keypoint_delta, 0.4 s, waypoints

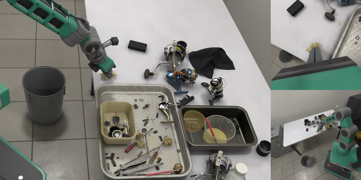R 46 1060 1098, 32 89 32, 72 0 -70, 2. Camera 1827, 10 71 69, 99 -14 0

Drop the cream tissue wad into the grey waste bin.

R494485506497500504503500497
